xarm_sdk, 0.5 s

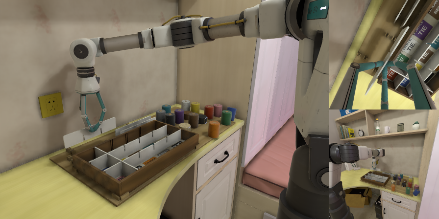R 692 -208 120, 0 0 -100, -92 39 0, 0, tips 0 -7 199, 4 4 199, -4 4 199. Base. Camera 199 515 494, 26 -91 -34, -96 -28 0
arm.set_servo_cartesian([692.3, -207.6, 119.6, -179.8, -0.1, -112.8])
arm.set_gripper_position(1)
arm.move_thumb(0.0, -7.2, 199.5)
arm.move_index(4.3, 4.5, 198.7)
arm.move_middle(-4.1, 4.4, 199.1)
base.move(0.0, 0.0, 0.0)

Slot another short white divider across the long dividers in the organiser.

arm.set_servo_cartesian([645.0, -204.8, 123.8, -179.7, 0.0, -90.0])
arm.set_gripper_position(64)
arm.move_thumb(0.0, 9.6, 192.9)
arm.move_index(-11.5, -6.7, 190.9)
arm.move_middle(12.9, -8.4, 190.8)
base.move(-0.2, 0.0, 0.0)
